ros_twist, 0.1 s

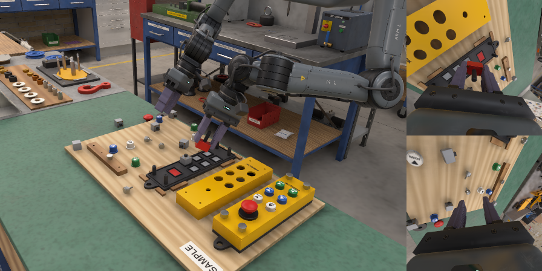R 490 -115 130, 55 -5 -83, 74 48 46, 40. L 493 110 124, 44 -13 -89, 74 -51 44, 35. Base. Camera 986 750 565, -53 -71 -47, -81 58 5

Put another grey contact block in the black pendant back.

right_twist: {linear: {x: -0.024, y: 0.006, z: -0.022}, angular: {x: -0.80, y: -0.11, z: 0.03}}
right_gripper: {position: 0.039}
left_twist: {linear: {x: 0.045, y: -0.021, z: -0.031}, angular: {x: 0.28, y: 0.25, z: -0.52}}
left_gripper: {position: 0.025}
cmd_vel: {linear: {x: 0.000, y: 0.000}, angular: {z: 0.00}}
